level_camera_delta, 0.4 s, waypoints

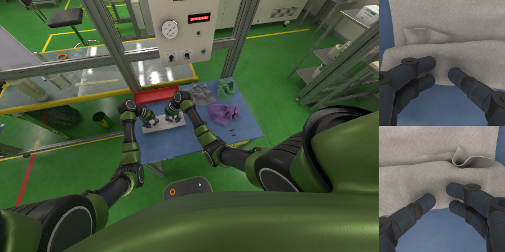R -106 777 454, 0 100 1, 97 0 23, 13, tips 0 -16 145, 12 13 146, -12 15 147. L -253 776 419, 0 100 0, 97 0 23, 13, tips 0 16 146, 12 -15 147, -12 -14 146. Base. Camera 1635, 0 88 47, 100 0 0

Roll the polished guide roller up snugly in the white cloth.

R498502516500499501504t500500500i500506502m500500500 L496502516499500500502t500502500i500500500m500499499 B499500500
